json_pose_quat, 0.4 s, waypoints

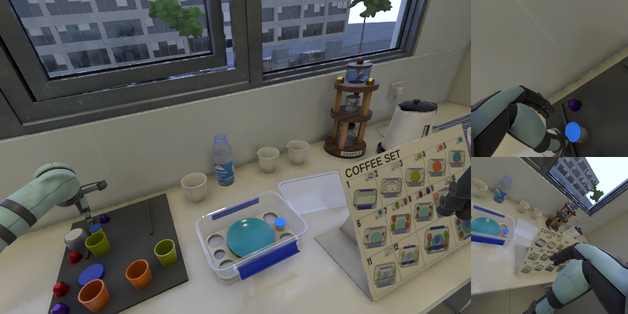R 363 -78 1138, 0 0 -100, 100 0 0, 81, tips 13 -10 103, 18 89 104, 3 90 105. L 472 663 850, -1 0 -100, -45 -89 0, 39, tips 13 -13 105, 18 -65 106, 3 -65 105. Base. Camera 207 37 1297, 78 36 -51, 37 -92 -9
{"right": {"position": [0.363, -0.078, 1.138], "rotation": [0.001, 0.707, 0.707, -0.002], "gripper": 0.081, "thumb": [0.013, -0.010, 0.103], "index": [0.018, 0.089, 0.104], "middle": [0.003, 0.090, 0.105]}, "left": {"position": [0.472, 0.663, 0.850], "rotation": [0.000, 0.973, -0.231, -0.004], "gripper": 0.039, "thumb": [0.013, -0.013, 0.105], "index": [0.018, -0.065, 0.106], "middle": [0.003, -0.065, 0.105]}, "base": [0.000, 0.000, 0.000]}

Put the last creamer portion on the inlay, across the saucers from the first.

{"left": {"position": [0.471, 0.663, 0.790], "rotation": [-0.002, 0.973, -0.231, -0.001], "gripper": 0.044, "thumb": [0.013, -0.012, 0.105], "index": [0.018, -0.068, 0.106], "middle": [0.003, -0.067, 0.105]}}
